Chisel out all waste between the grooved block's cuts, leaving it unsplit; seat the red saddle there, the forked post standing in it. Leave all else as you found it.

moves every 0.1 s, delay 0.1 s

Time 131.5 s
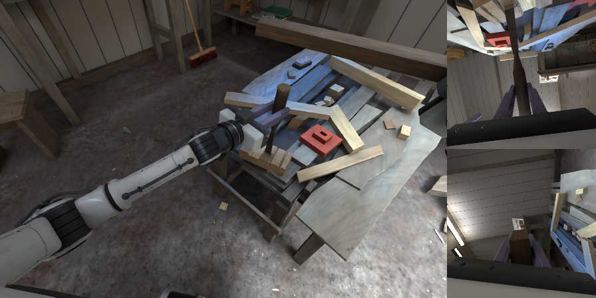C549 R615539351552501586468593518037e622571240 L542593372576509564436500577032e427592288 E510549

R499482500504500507500e497496510
R502553501493501486500
R501606502483500469500
R501635501478500460500
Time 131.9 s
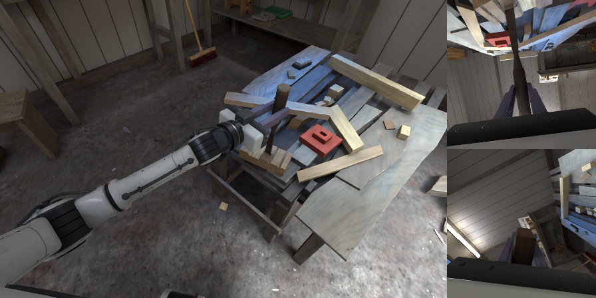C548 R615528351551502586457587524029e621569245 L542593373576509564436500577032e428593288 E510549

R500646500476501458500e493526467
R498615499481500468500e489521485
R499498499501500503500e502498499
R501395500516500531500e512478515
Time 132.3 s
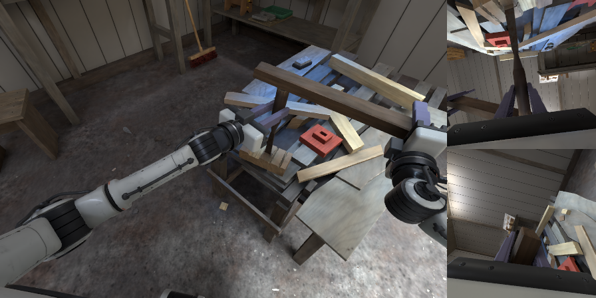C549 R615584351552499586512599494038e619580229 L542593373576509564436500577032e427593288 E510549

R500355500522500541500e508473534
R498359500522500542500
R498388499519499534500
R498444499510499518500
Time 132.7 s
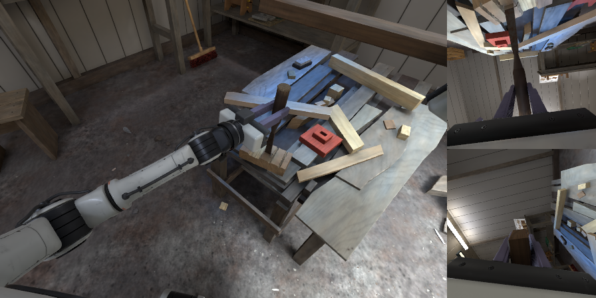C549 R615533351552501585462590522038e621570243 L542593373576509564436500577032e427593288 E510549

R501511500499500499500
R502577501489500479500
R501621502481500465500e512521442
R500640500477500459500e503520454
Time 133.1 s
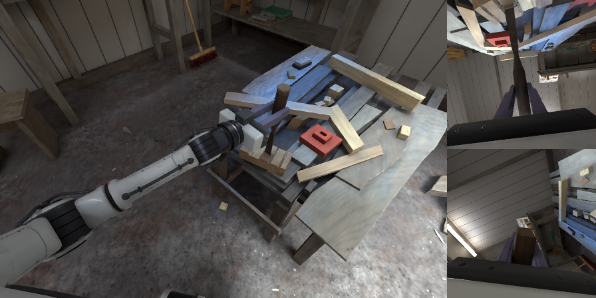C549 R615534351551502586461590521030e621571242 L542593373576509564436500577032e428593288 E510549

R500647500476501457500e489527474
R499573499488500480500
R499449499507500515500
R499407500513500524500
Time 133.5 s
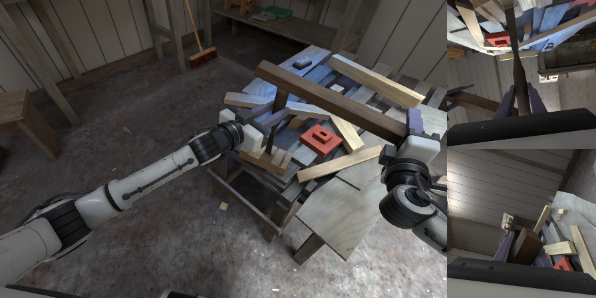C549 R615585351552500586510599495038e619580229 L542593372576509564436501577032e427593288 E510549

R498479499501499505500
R500534500494500491500
R501530500495500492500
hold
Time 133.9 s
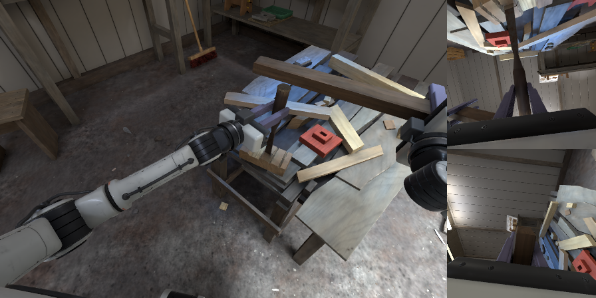C549 R615571351551501586498600500030e621577230 L542593373576509564436500577032e427593288 E510549

hold
hold
R503464498506502511500e505491507 L499505500
R509423495513503523500e508482514 L499504500
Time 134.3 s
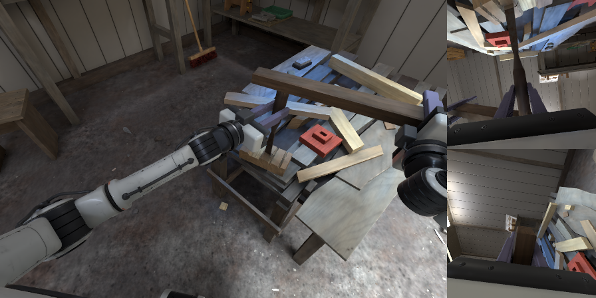C549 R615573351551501586499600500030e621577230 L542593372577509564436500577032e427593288 E510549

R524384487519502537500e514470515
R535373480522501544500e516464516
R512453491509500518500e506487505
R478569512488500481500
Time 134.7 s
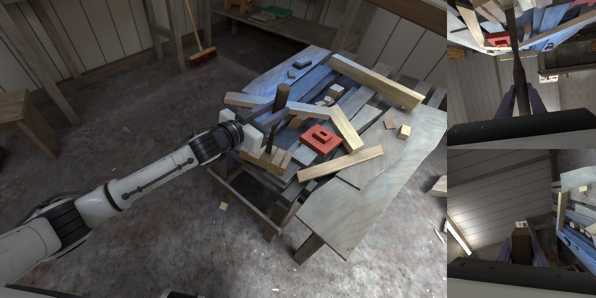C549 R624529345553502584457587525034e626565236 L542593372576509564436500577032e427593288 E510549

R471643519476500459500
R483663510473500451500e482539478
R494591500
R496463499506499512500
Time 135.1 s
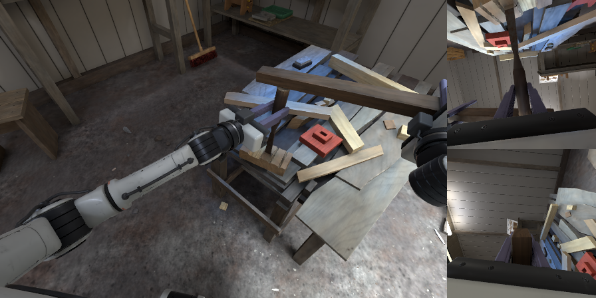C549 R617574350555500584502600499031e620577230 L541593373576509564436501577032e427592288 E510549

R507373495520499539500
R525350485524499546500e519459520
R528387482520499537500
R499500499501500503500
